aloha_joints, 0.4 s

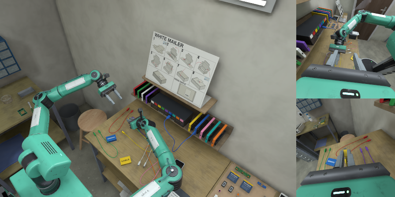R joints 88 12 -96 76 -46 31 -45, 654 195 168, 3 89 -46, 99 -8 -11, 11. L joints 96 60 -79 90 146 -73 119, 606 244 357, 1 -88 -47, -100 0 -1, 51. Torso joints 526. Base. Camera 72 -541 1256, 52 50 -69, 69 -73 -1
[1.675, 1.052, -1.372, 1.568, 2.540, -1.268, 2.082, 0.46, 1.535, 0.206, -1.672, 1.323, -0.799, 0.541, -0.789, 0.10, 0.526, 0.000, 0.000, 0.000]

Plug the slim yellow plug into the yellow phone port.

[1.683, 1.054, -1.389, 1.569, 2.547, -1.262, 2.073, 0.46, 1.669, 0.352, -1.687, 1.511, -0.727, 0.416, -0.580, 0.00, 0.528, 0.000, 0.000, 0.000]
